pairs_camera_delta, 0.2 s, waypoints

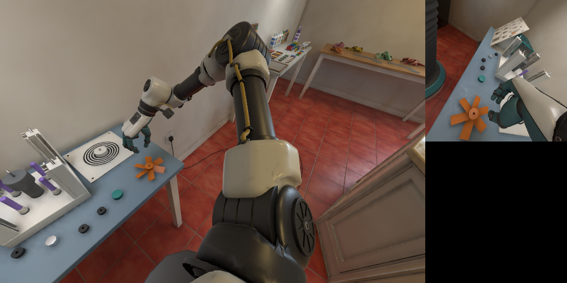R -271 20 618, -9 71 70, -75 42 -52, 22, tips 15 29 125, 24 65 125, 6 65 125, -10 40 66, -21 39 60. Base. Head -64 42. Camera 610, 9 -71 -70

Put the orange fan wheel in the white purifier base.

position x=+4 y=+40 z=+39 rotation rx=+0.7 ry=-2.1 rz=-2.1 grip=+1 thumb thumb_x=+0 thumb_y=+0 thumb_z=+0 index index_x=-1 index_y=+0 index_z=+0 middle middle_x=-1 middle_y=+0 middle_z=+0 ring ring_x=+0 ring_y=+0 ring_z=+0 little little_x=+0 little_y=+0 little_z=+0 | base forward=+0 left=+0 turn_left=+0.0 | head pan=+0.1 tilt=+0.0
